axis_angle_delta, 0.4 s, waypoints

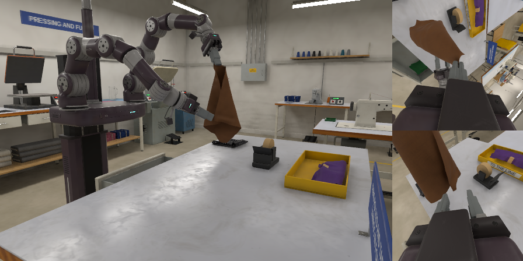R 613 21 1047, 49 73 -47, 83 -56 -1, 44. L 606 119 1259, 49 -31 -82, 69 -43 58, 2. Base. Camera 1147 -939 1195, -51 84 -19, 85 52 0

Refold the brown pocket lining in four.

right position: 3.1 5.2 -0.8; rotation: -0.04 0.07 1.00 0.4; gripper: 3.5
left position: 0.0 0.0 0.0; gripper: 0.0
base: 0.0 0.0 0.0
